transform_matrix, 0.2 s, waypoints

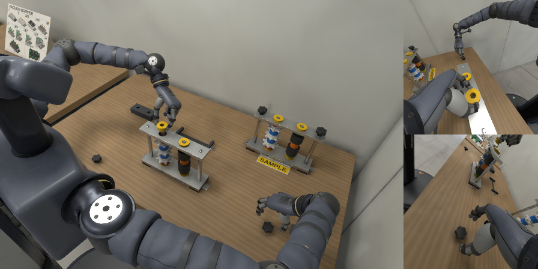R 467 -451 69, 0 0 -100, 10 99 0, 70, tips 15 5 124, 23 89 125, 6 89 126, -10 40 66, -21 39 59. L 437 14 232, -49 -8 -87, -16 99 0, 20, tips 15 -21 124, 15 -69 125, 6 -45 63, -10 -42 56, -22 -42 51. Camera -29 -520 849, 58 44 -69, 64 -77 4
right matrix: -0.995 0.101 0.000 0.467 0.101 0.995 -0.001 -0.451 0.000 -0.002 -1.000 0.069; gripper: 0.070; thumb: 0.015 0.005 0.124; index: 0.023 0.089 0.125; middle: 0.006 0.089 0.126; ring: -0.010 0.040 0.066; little: -0.021 0.039 0.059
left matrix: -0.856 -0.163 -0.490 0.437 -0.142 0.987 -0.080 0.014 0.496 0.002 -0.868 0.232; gripper: 0.020; thumb: 0.015 -0.021 0.124; index: 0.015 -0.069 0.125; middle: 0.006 -0.045 0.063; ring: -0.010 -0.042 0.056; little: -0.022 -0.042 0.051

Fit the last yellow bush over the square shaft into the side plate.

right matrix: -0.995 0.100 -0.001 0.467 0.100 0.995 0.002 -0.451 0.001 0.002 -1.000 0.069; thumb: 0.015 0.004 0.125; index: 0.024 0.090 0.126; middle: 0.006 0.090 0.126; ring: -0.010 0.039 0.064; little: -0.021 0.039 0.058
left matrix: -0.858 -0.158 -0.489 0.437 -0.138 0.987 -0.078 0.016 0.495 0.001 -0.869 0.205; gripper: 0.005; thumb: 0.016 -0.031 0.122; index: 0.016 -0.060 0.123; ring: -0.011 -0.043 0.056; little: -0.022 -0.042 0.050
